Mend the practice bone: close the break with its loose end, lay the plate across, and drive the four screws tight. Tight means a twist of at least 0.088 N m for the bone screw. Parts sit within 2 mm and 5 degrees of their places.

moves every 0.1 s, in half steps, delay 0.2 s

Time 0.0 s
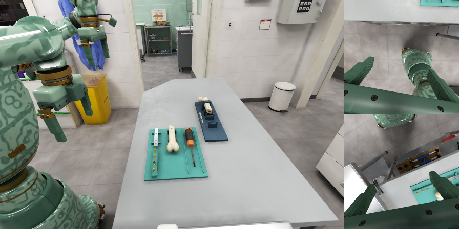C533 R431568344499600501515500599110e397515280 L423547428501600500485500401110e384514486

hold
B501501500
B503502499
R500500500 L500500500 B506504498
B509507496
B512510495
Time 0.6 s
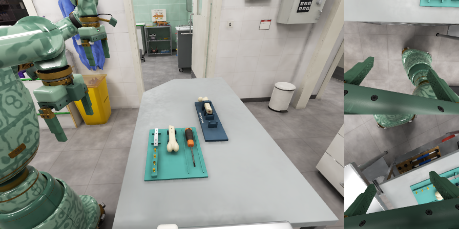C533 R432568344500600501516500599110e398515280 L424547428501600500484500401110e386514487

B514512495
B517513494
B519515493
B521517492
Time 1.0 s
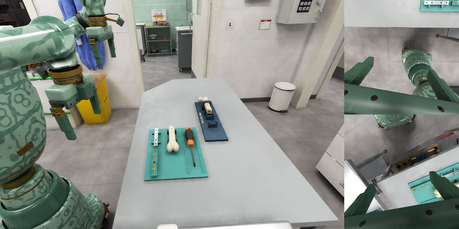C533 R438568347500600501517500599110e403515283 L432547430501600500483500401110e394514489

B523518491
B525519491
B526520490
B527521490
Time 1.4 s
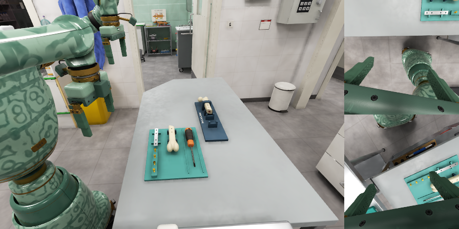C533 R449568349500600501520500598110e412515287 L445547433501600500480500402110e408514493

B527521490
B527521490
B527521490
B527521490
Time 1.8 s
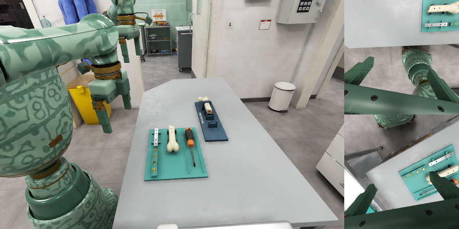C533 R461568352499600501523500597110e422515291 L460547436500600500477500403110e425514497

B526521490
B525520490
B523518491
B521517492
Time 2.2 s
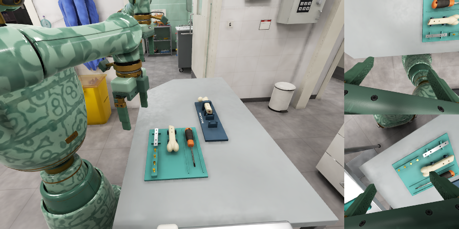C533 R473568355499600501526500597110e432515295 L475547439500600500474500403110e442514501

B519515493
B517513494
L497498500 B515512495
B513510495
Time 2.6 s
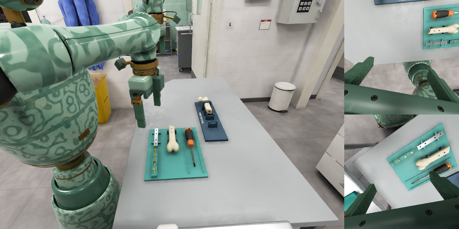C533 R483568357499600501528500596110e440515297 L485547441500600500472500404110e454514504

B510507496
B506505498
B503503499
hold
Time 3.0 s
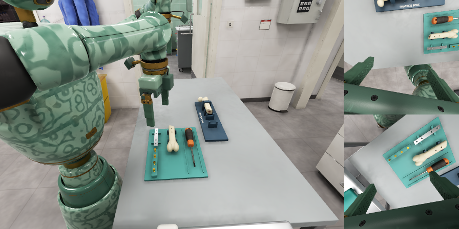C533 R487568357499600501529500596110e444515299 L491547441500600500471500404110e460514505

hold
hold
R489498479500512500460 L501516484500512500460
R477496457500524500460 L502534469500524500460
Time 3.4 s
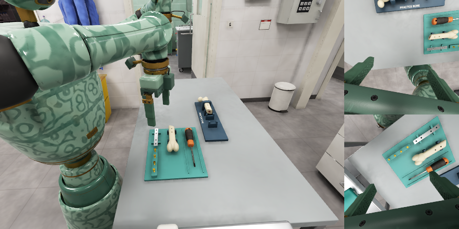C533 R487568358500600501529500596110e445515299 L491547441500600500471500404110e461514505

R468494440500532500460 L503548453500532500462
R465494432500536500481 L504554446500536500500
R465494432500538500500 L504556446500538500500
R465494432500540500500 L504556446500538500500
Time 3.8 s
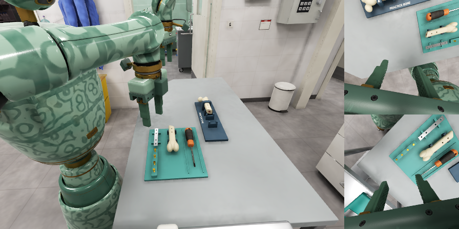C533 R482567346500600501549499587051e438515288 L492557432500600500451500413055e467517500

R463494432499540501500 L504558446499538499500
R464494430499538501500 L504558446499538499500
R465494432500538500500 L507558446499538499500
R465494432500538500500 L507558446500538500500
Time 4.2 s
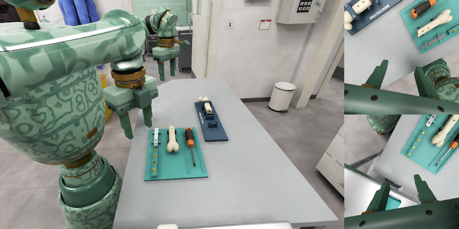C533 R474566331500600500572500569051e427516275 L493570421500600500428500430055e475522492

R465494432499538501500 L504556446500538500500
R464494430499540501500 L504558446499540499500
R463494432500538500500 L507558446499538499500
R464494433500538500500 L507556446500538500500
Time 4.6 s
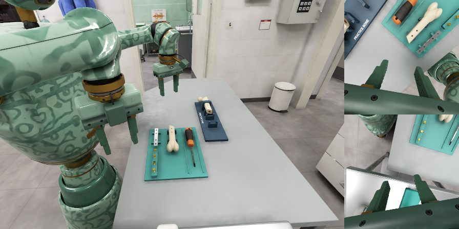C533 R467565316500600500589500545051e415517266 L494583409500600500411500454055e483530481

R465494432499538501500 L507556446500538500500
R465494432499538501500 L505558447499538499500
R465494432500538500500 L504562455499534499500
R465496432500538500500 L505564463500528500500
